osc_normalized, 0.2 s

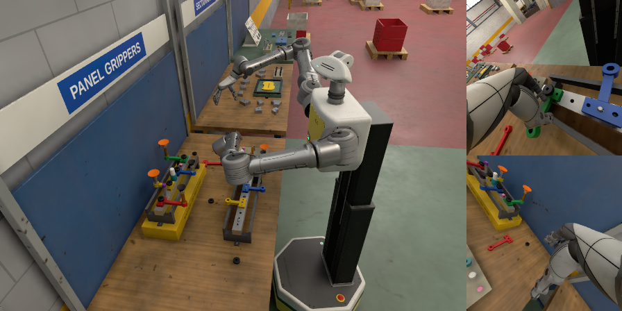R 502 -552 332, 0 0 -100, 98 20 0, 104, tips 9 -10 133, 25 112 135, 6 113 135, -11 113 131. L 444 -141 113, 0 1 -100, 78 63 1, 17, tips 14 -24 134, 17 -69 133, 7 -47 80, -11 -44 71. Base. Camera 499 1125 1134, -1 -81 -58, -100 5 -5

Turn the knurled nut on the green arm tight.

[-0.003, 0.000, 0.001, 0.000, 0.000, 0.000, -1.00, 0.000, 0.000, 0.000, 0.000, 0.000, 0.000, 0.000, 0.000, 0.000, 0.000, 0.000, 0.000, -0.100, -0.010, -0.002, -0.003, 0.006, 0.216, 0.59, 0.000, 0.000, 0.000, -0.007, -0.021, 0.005, 0.000, 0.000, 0.000, 0.000, 0.000, 0.000, 0.000, 0.000, 0.000]
